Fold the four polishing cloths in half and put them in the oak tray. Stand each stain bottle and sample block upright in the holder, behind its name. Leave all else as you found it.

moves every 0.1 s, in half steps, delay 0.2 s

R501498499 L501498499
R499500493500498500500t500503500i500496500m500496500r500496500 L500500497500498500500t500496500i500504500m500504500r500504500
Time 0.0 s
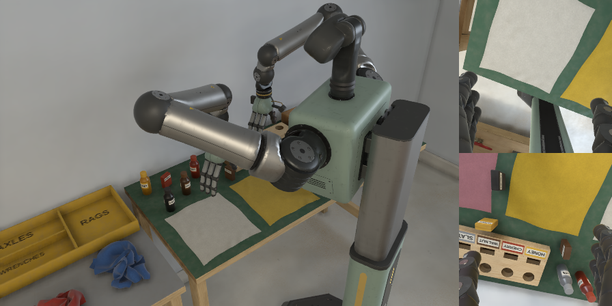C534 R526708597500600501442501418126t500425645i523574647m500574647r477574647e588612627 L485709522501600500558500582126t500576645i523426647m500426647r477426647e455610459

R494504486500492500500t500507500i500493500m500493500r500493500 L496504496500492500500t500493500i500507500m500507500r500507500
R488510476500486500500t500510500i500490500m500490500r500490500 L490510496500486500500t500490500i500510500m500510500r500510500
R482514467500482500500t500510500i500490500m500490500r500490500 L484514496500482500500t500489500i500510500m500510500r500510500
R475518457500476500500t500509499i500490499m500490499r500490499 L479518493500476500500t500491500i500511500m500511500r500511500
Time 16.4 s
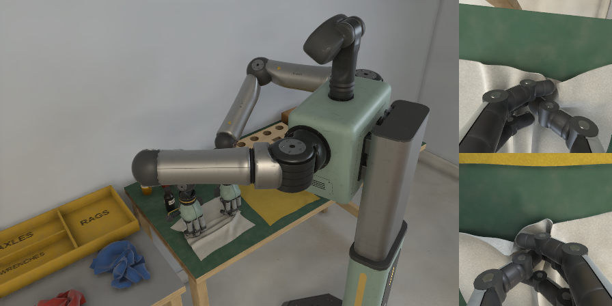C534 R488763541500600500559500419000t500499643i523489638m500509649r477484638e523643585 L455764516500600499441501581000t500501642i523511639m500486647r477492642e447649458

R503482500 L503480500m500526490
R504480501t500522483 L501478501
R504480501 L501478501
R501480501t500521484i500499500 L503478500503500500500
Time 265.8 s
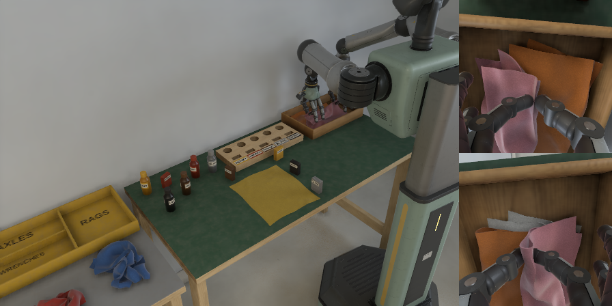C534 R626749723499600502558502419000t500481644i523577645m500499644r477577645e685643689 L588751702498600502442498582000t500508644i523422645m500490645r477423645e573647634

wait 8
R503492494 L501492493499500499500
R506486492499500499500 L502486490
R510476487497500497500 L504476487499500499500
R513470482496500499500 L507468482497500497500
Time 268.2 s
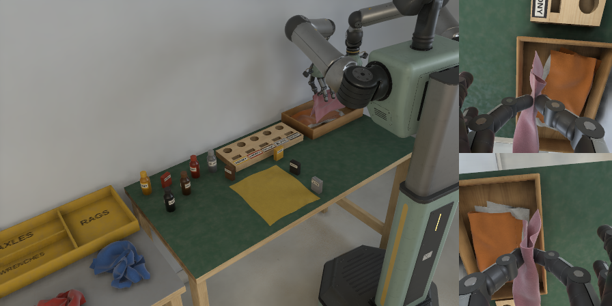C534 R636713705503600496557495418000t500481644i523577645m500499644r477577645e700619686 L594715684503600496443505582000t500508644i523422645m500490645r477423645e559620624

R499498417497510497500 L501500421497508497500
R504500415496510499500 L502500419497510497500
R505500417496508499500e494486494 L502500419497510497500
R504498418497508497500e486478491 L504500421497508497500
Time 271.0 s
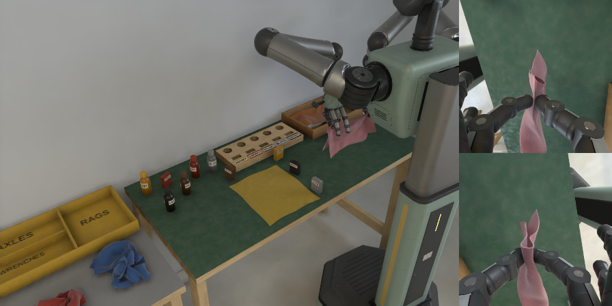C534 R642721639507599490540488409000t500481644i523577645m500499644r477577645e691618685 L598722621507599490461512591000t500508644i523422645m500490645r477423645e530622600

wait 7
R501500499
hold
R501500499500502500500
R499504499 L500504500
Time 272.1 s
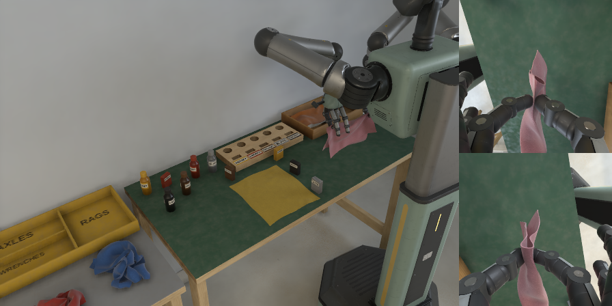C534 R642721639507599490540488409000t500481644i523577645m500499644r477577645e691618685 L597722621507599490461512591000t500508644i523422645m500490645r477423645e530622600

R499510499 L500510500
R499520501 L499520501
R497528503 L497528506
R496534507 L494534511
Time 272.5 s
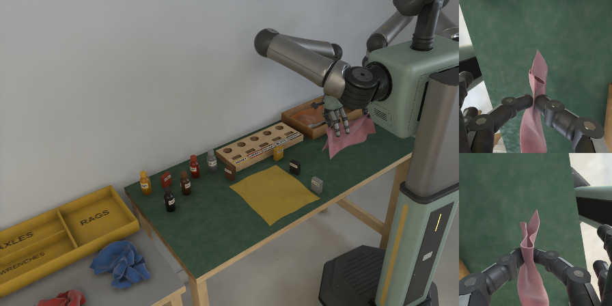C534 R642723639507599490539488409000t500481644i523577645m500499644r477577645e690620686 L597724621507599490461512591000t500508644i523422645m500490645r477423645e530623601

R491538514 L490536518503500500500
R486538520503500500500 L486536522
R484534524 L481534527e499516504
R481532527 L480532525
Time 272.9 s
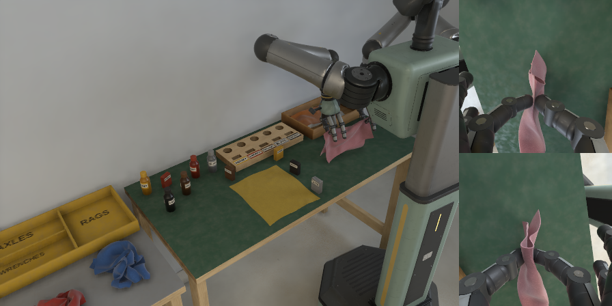C534 R640731642507599490539488409000t500481644i523577645m500499644r477577645e688625687 L595731624507599490461512591000t500508644i523422645m500490645r477423645e530629602

R483532528 L483532528
R483532528 L483532528
R483532528 L483532528
R483532528e490516501 L481532527
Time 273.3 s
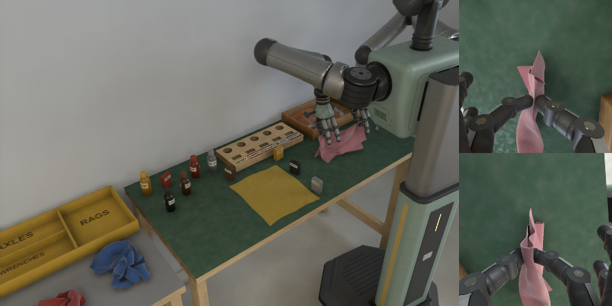C534 R636738648507599490539488409000t500481644i523577645m500499644r477577645e685630688 L591739631507599490461512591000t500508644i523422645m500490645r477423645e530633603

R481530530e489514500 L481532527
R481530530503500503500 L481530530503500503500
R483530528507500504500 L481528530507500504500
R484528530508502506500 L481528530508500506500
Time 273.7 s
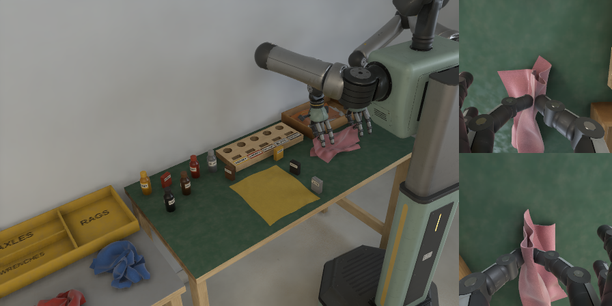C534 R631745655507599490539488409000t500481644i523577645m500499644r477577645e683634688 L587746637507599490461512591000t500508644i523422645m500490645r477423645e531637605

R483530528510500507500 L481528530510500507500
R484526524510500507500 L484524527508500506500
R487522521508500506500 L486520522508500506500
R493514515507500504500 L490514515507500504500
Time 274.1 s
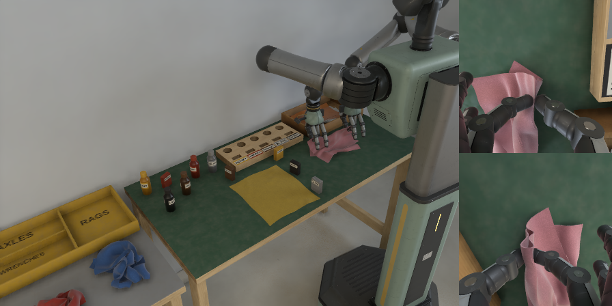C534 R627752662503600496539495408000t500481644i523577645m500499644r477577645e681638688 L582753644503600496460505592000t500508644i523422645m500490645r477423645e532641607

R494510511 L494510508
L497504506503500503500
R500500500501500501500
L501498499
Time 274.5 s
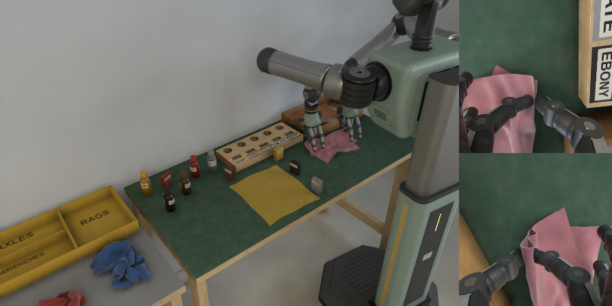C534 R625756665501600500539500408000t500481644i523577645m500499644r477577645e680641688 L580756648501600500460501592000t500508644i523422645m500490645r477423645e532643608

hold
Lt500494498
Rt500505498i500504499m500497498r500504499 Lt500498499i500496499m500505498r500496498
Rt500498500i500514493m500511502r500511494 Lt500508500i500488494m500495500r500486492
Rt500493500i500520489m500524502r500517491 Lt500518501i500480488m500486502r500482489
Rt500491501i500517489m500525503r500517489 Lt500519501i500483488m500484502r500485491
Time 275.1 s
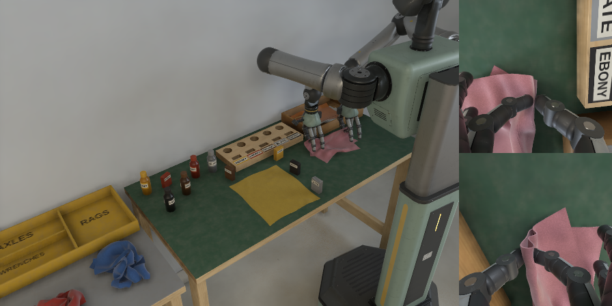C534 R625756665500600500539500408001t500481644i523578644m500499644r477578644e680641688 L580756648500600500460500592000t500508644i523421645m500490645r477422645e533643608

Ri500512491m500518501r500513491 Li500487490r500489492
Li500492494r500492494
Ri500507494 Lr500494495
Ri500504496r500504496
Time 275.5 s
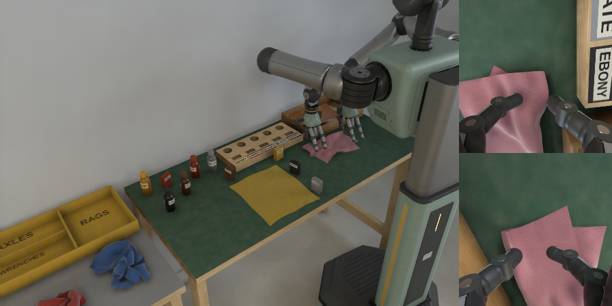C534 R625756665500600500539500408031t500474645i523597634m500523647r477596635e680641688 L580756648500600500460500592031t500524645i523402633m500476646r477404634e533643608

Ri500503497r500504496 Lr500498498
hold
Rr500502498
hold
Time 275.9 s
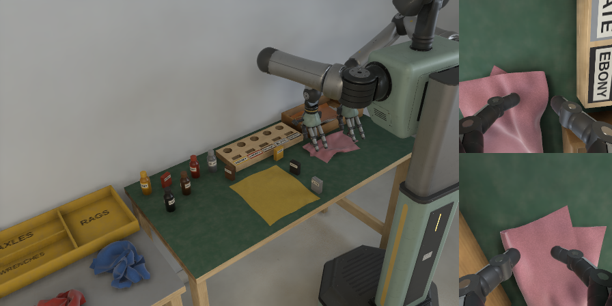C534 R625756665500600500539500408036t500473645i523602630m500526646r477598633e680641688 L580756648500600500460500592036t500528645i523397629m500474647r477398630e533643608

hold
Rr500506495
hold
Rr500506494
Rr500502498
Rr500502498
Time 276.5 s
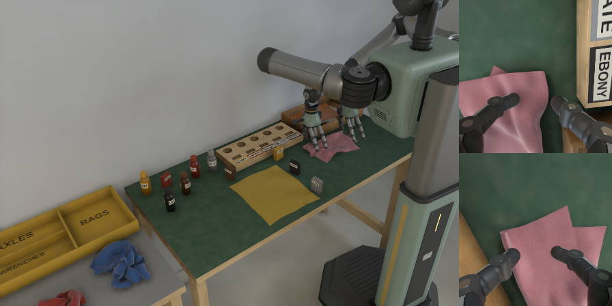C534 R625756665500600500539500408036t500473645i523602629m500526646r477600631e680641688 L580756648500600500460500592036t500528645i523397629m500474647r477398629e533643608

hold
R501492499 L501492499
R501484499 L501484499
R501474499 L503474494
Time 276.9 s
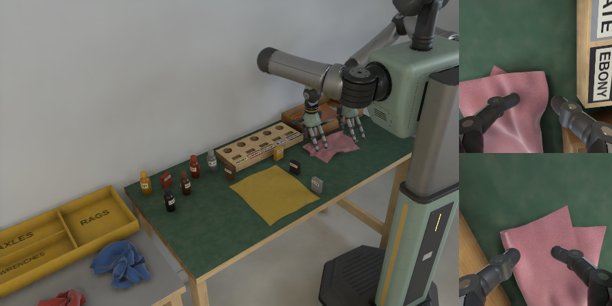C534 R625755665500600500539500408036t500473645i523602629m500526646r477601631e680641688 L580756648500600500460500592036t500528645i523397629m500474647r477398629e533643608

R504468499500498500500 L506468492500498500500e500480497
R507468496500494500500e507474499 L510470482500496500500e494478494
R511474494500488500500 L516476473500492500500e497486494
R516482493500484500500 L522482465500488500500
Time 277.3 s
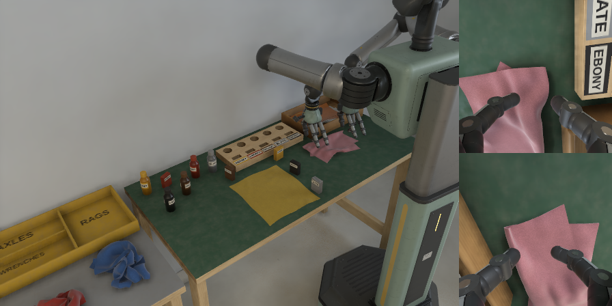C534 R626750665500600501540500408036t500473645i523602629m500526646r477601630e682638688 L581751647500600501459499591036t500528645i523397629m500474647r477398629e532640607

R521490490499482499500 L526490458499488499500
R521494490500480500500 L526494455499488499500
R523498489499480501500 L529496452500486500500
R520498489500482500500 L527496456500486500500
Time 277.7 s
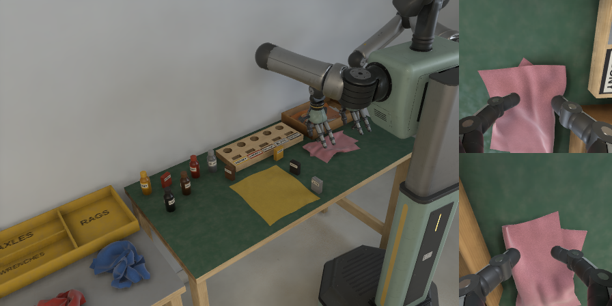C534 R629747664500600500551500414036t500473645i523602629m500526646r477601630e684634688 L585747639501600500452500588036t500528645i523397629m500474647r477398629e531638606

R518496490500484500500 L524496462500488500500
R514496492500486500500 L516498470500492500500
R510498496500492500500 L512498480499494499500
R506498497500496500500 L507498487
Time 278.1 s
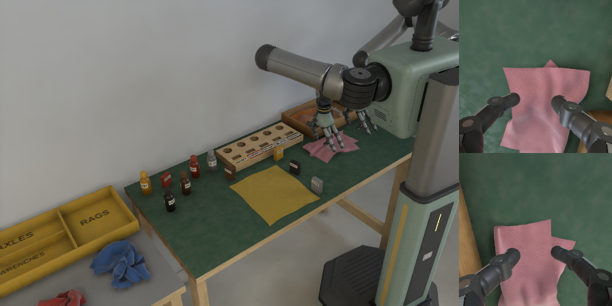C534 R633746662500600500562500422036t500473645i523602629m500526646r477601630e687633688 L590747630500600501444500583036t500528645i523397629m500474647r477398629e531639606

hold
hold
R500506500500502500500 L501506499t500501500m500499500
R500516503t500498500m500502500 L501516496499500501500
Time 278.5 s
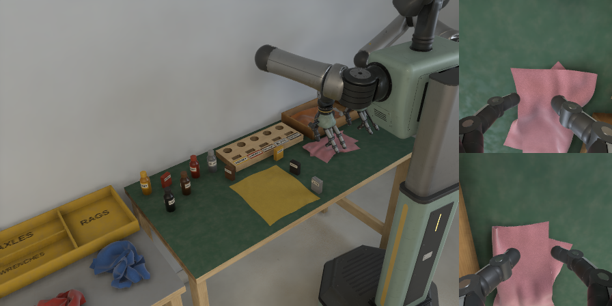C534 R634746661500600500565500424036t500473645i523602629m500526646r477601630e688632688 L591747628501600500442501582036t500528645i523397629m500474647r477398629e531639606

R500526506500504500500 L501528493e507516510
R500534508500508500500 L502536490499498501500t500501500m500499500e506522509
R501542507500508500500 L503540492
R501546507 L501544493
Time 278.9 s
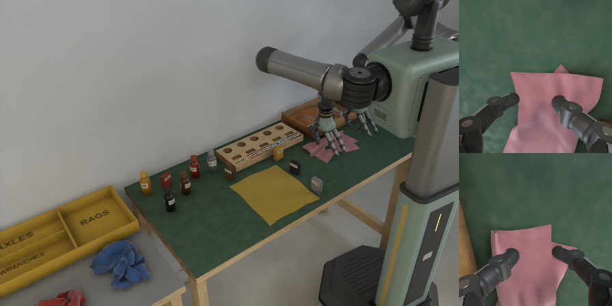C534 R634750663500600500563500422039t500471645i523603629m500527646r477601630e687635689 L592751627500600499442501581037t500528645i523397629m500473647r477398629e532642607

R500540503 L501542496
R501534499e500544503 L500536497
R501524499e506534503 L500524497
R501516499500502500500e501518501 L501514499
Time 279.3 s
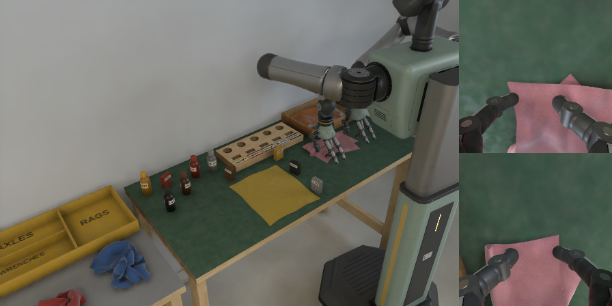C534 R633760664500600499561499420040t500471645i523603629m500528646r477601630e686642689 L592761626500600499441501581039t500529645i523397629m500473647r477398629e532649608

R501506499e496506499 L501506499
Re500504500
hold
hold
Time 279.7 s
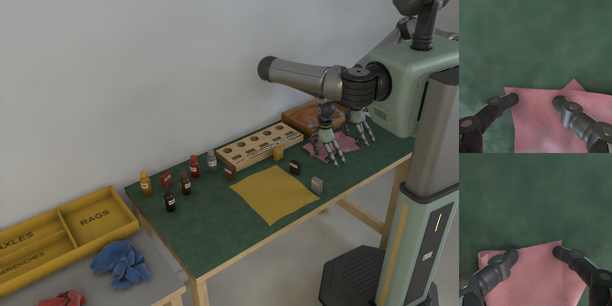C534 R634763664500600499560499420040t500471645i523603629m500528646r477601630e686647689 L592764626500600499441501581039t500529645i523397629m500473647r477398629e533651608

hold
R500498500 L501500499499498499500
R497498500
R496498501 L501500499
L501500499499500499500
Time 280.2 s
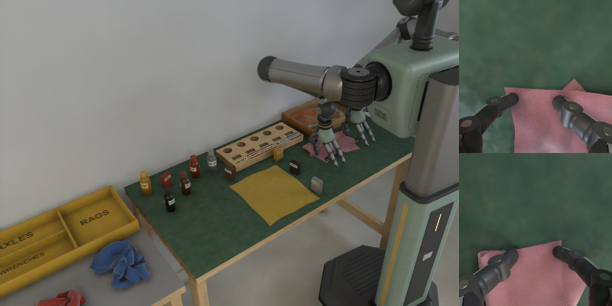C534 R634763664500600499560499420040t500471645i523603629m500528646r477601630e687647689 L592764626501600498441502581039t500529645i523397629m500473647r477398629e533651608

R500500500503500500500
R500500500
R501498499500500500500
hold
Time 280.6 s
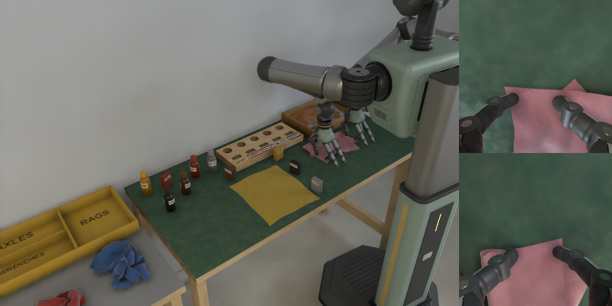C534 R633763665500600500560500420040t500471645i523603629m500528646r477601630e686647689 L592764626501600498441502580038t500529645i523397629m500473647r477398629e532651608

Lt500501501
R500500500
R500502500 L501502499
R501502499 L501502499
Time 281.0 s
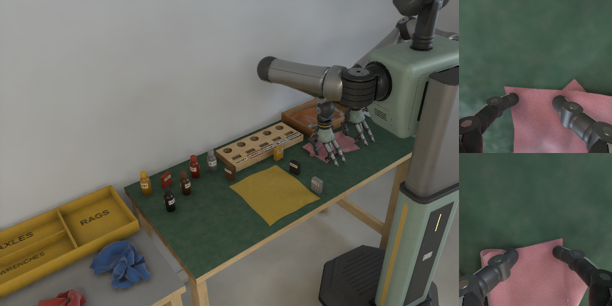C534 R633763665500600500560500420040t500471645i523603629m500528646r477601630e686647689 L592764626501600498441502580039t500529645i523397629m500473647r477398629e532651608

R501504499
Lt500501500
R501502499
hold
Rm500499500 L501500499
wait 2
Rt500503500m500497500r500501499 Lt500497500m500503500
Rt500505500m500495500 Lt500495500m500505500
hold
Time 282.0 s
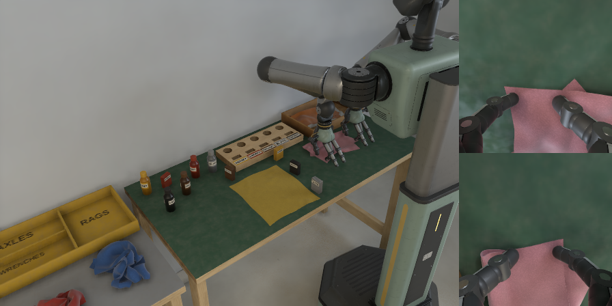C534 R633763665500600500560500420039t500471645i523603629m500527646r477601630e686647689 L592764626501600498441502580038t500529645i523397629m500473647r477398629e532651608

Rt500505500m500495500r500502498 Lt500495500m500505500
Rt500505500m500495500 Lt500495500m500505500
Rt500505500m500495500 Lt500495500m500505500
Rt500505500m500495500 Lt500495500m500505500
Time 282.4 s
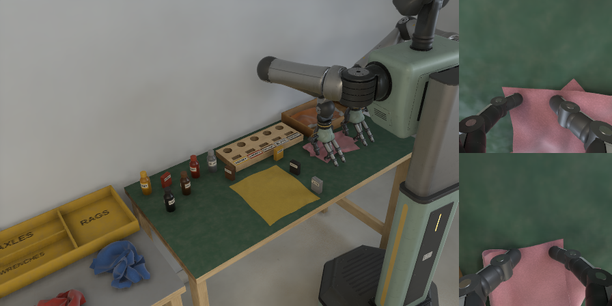C534 R633763665500600500560500420031t500474645i523603629m500522647r477600631e686647689 L592764627501600498441502580029t500525645i523397629m500478647r477398629e532651608

Rt500505500m500495500 Lt500495500m500505500
Rt500506500m500495500 Lt500495500m500505500
R503502494m500495500 Lt500495500m500505500
Rt500501500m500495500 L503502497t500495500m500505500
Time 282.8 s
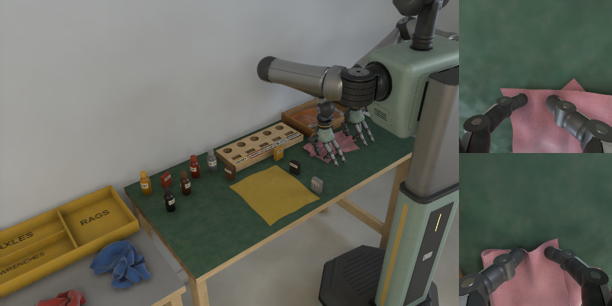C534 R633763665500600500560500420023t500477645i523603629m500517647r477600631e686647689 L592764627501600498441502580019t500521645i523397629m500484647r477398629e532651608

Rm500495500 Lt500494500m500505500
Rm500495500 Lt500499500m500505500
Rm500495500 Lm500505500
Rm500494500 L501502496m500505500
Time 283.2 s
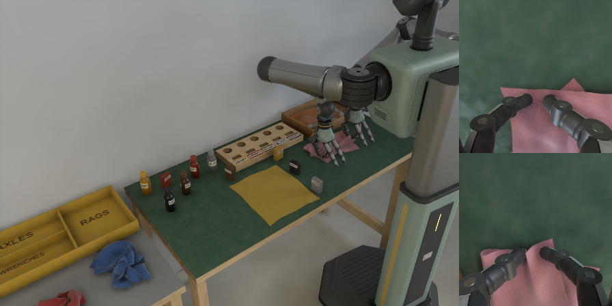C534 R633763665500600500560500420016t500478645i523603629m500512647r477600631e686647689 L592764627501600498441502580010t500517645i523397629m500490647r477398629e533651608

Rm500494500 Lm500506500
Rm500494500 Lm500506500
R501502499m500493499 Lt500499499m500504499
Rt500504499m500495498 Lt500495498i500501501m500506497r500501501
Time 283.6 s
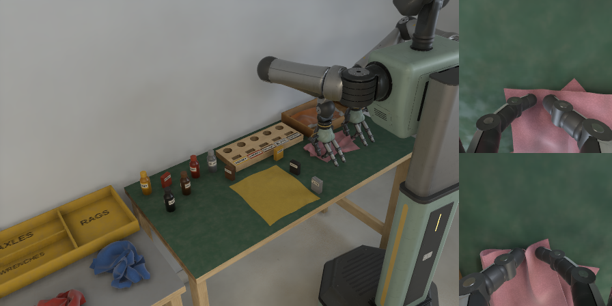C534 R633763665500600500560500420011t500478645i523603629m500506647r477600631e686647689 L592764627501600498441502580005t500518645i523397629m500495647r477398629e532651608

Rt500508498i500496503m500490495r500500499 Lt500491498i500504504m500509495r500504503
Rt500511496i500494505m500488493r500497503 Lt500490497i500506505m500511494r500506505
Rt500510497i500494505r500494505 Li500507506r500506505
Ri500494505r500494505 Li500508506r500506505
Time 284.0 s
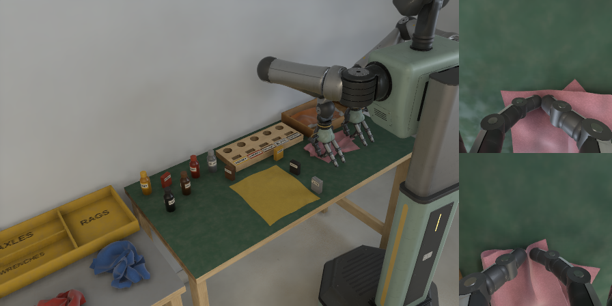C534 R633763665500600500560500420001t500481645i523600631m500499645r477599633e686647689 L592764626501600498441503580000t500514644i523399631m500500645r477400631e533652608

Ri500494505r500494504 L501500499t500493497i500506504r500506505
Ri500493505r500495503 L501502499i500505503r500507504
R500502497i500493504r500496503 Li500505503r500507504
Ri500493504r500494504 Li500506504r500507504
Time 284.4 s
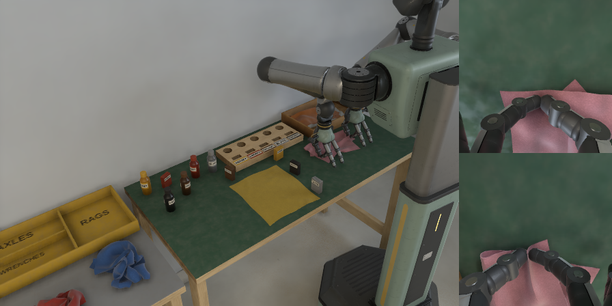C534 R633763665500600500560500420000t500482644i523594637m500499645r477591638e686647689 L592764626501600498441503580000t500514644i523409639m500500645r477407637e532652608

Ri500493504 Li500506504r500507504
Ri500493504r500499501
Ri500493504r500500499 Li500501500r500506503
Rr500501499 Lr500505503
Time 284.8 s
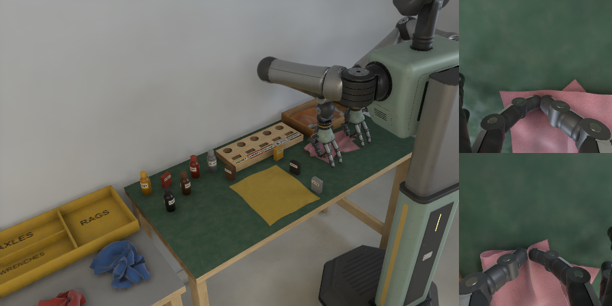C534 R633763665500600500560500420000t500482644i523585642m500499645r477586642e686647689 L592764626501600498441503580000t500513644i523415643m500500645r477415641e533652608

Ri500496502r500499500 Lr500505503
Rr500496502 L501502499i500503501
Li500504502r500502501
Rr500495502 Li500505502
